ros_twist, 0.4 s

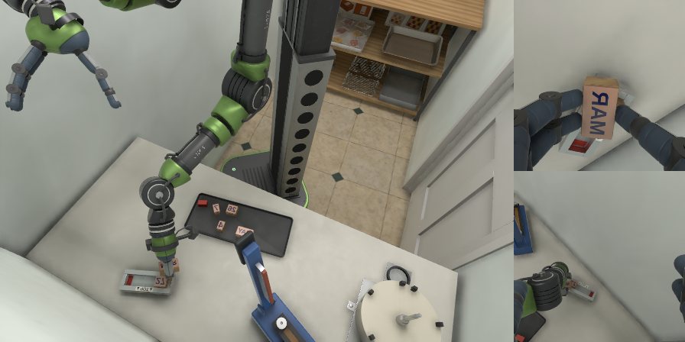R 472 392 542, 6 81 -58, 94 15 31, 126, tips 0 -75 146, 12 74 147, -12 74 147. L 417 566 91, 16 17 -97, -11 98 15, 26, tips 0 21 145, 12 -22 146, -12 -22 146. Base. Camera 231 835 896, -12 -54 -83, -98 21 1

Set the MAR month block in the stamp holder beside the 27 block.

right_twist: {linear: {x: 0.001, y: 0.001, z: -0.001}, angular: {x: 0.00, y: 0.00, z: 0.00}}
right_gripper: {position: 0.126}
right_thumb: {thumb_x: 0.000, thumb_y: 0.000, thumb_z: 0.000}
right_index: {index_x: 0.000, index_y: 0.000, index_z: 0.000}
right_middle: {middle_x: 0.000, middle_y: 0.000, middle_z: 0.000}
left_twist: {linear: {x: 0.119, y: 0.022, z: -0.037}, angular: {x: -0.27, y: 0.34, z: -0.65}}
left_gripper: {position: 0.011}
left_thumb: {thumb_x: 0.000, thumb_y: 0.000, thumb_z: 0.000}
left_index: {index_x: 0.000, index_y: 0.000, index_z: 0.000}
left_middle: {middle_x: 0.000, middle_y: 0.000, middle_z: 0.000}
cmd_vel: {linear: {x: 0.000, y: 0.000}, angular: {z: 0.000}}
